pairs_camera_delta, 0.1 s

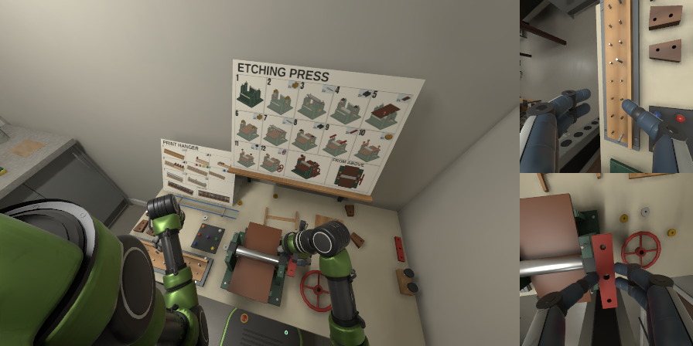R 116 293 660, 4 65 76, 96 19 -21, 19, tips 0 -18 144, 12 18 146, -12 18 146. L -369 275 760, -39 83 40, 33 -28 90, 43, tips 0 31 145, 12 -30 146, -12 -30 146. Base. Camera 1776, 0 -64 -77

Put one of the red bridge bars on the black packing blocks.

R: position x=-5 y=+1 z=+2 rotation rx=-0.1 ry=-1.0 rz=-0.5 grip=-15 thumb thumb_x=+0 thumb_y=+12 thumb_z=-4 index index_x=+0 index_y=-10 index_z=-3 middle middle_x=+0 middle_y=-10 middle_z=-3 | L: position x=+0 y=+0 z=+0 grip=+1 thumb thumb_x=+0 thumb_y=+0 thumb_z=+0 index index_x=+0 index_y=+0 index_z=+0 middle middle_x=+0 middle_y=+0 middle_z=+0 | base forward=+0 left=+0 turn_left=+0.0
